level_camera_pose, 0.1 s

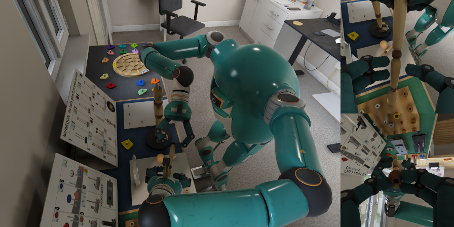R 30 525 339, -12 56 -82, 99 10 -7, 10, tips 0 -16 129, 12 12 131, -12 11 131. L 20 578 278, 13 69 71, 99 -2 -17, 23, tips 0 21 129, 12 -19 130, -12 -19 131. Base. Camera 822, 3 73 68, 100 -4 0
R508631335488556418599510493010t500500500i500500500m500500500 L505644320513569571599498483023t500500500i500500500m500500500 B500500500

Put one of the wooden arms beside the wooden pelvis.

R507631335488556418599510493000t500511494i500491496m500490495 L505644319513569571599498483023m500499500
